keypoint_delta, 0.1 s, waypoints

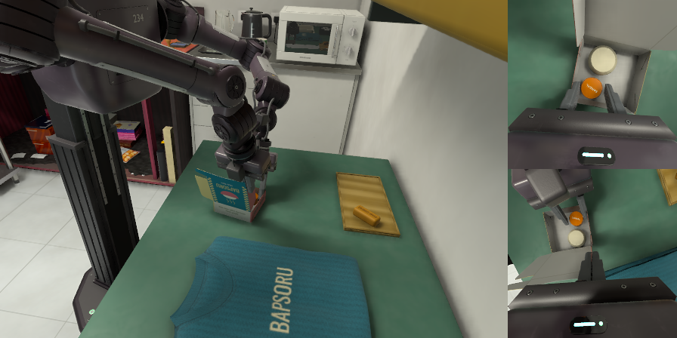R 7 437 611, 16 94 30, 89 0 -46, 0. L 17 535 719, -10 93 -36, -97 0 25, 42. Base. Camera 568, 2 53 84, 100 -4 0

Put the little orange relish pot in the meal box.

R498500502499501497501499503 L520460500500500500500500500 B500500500
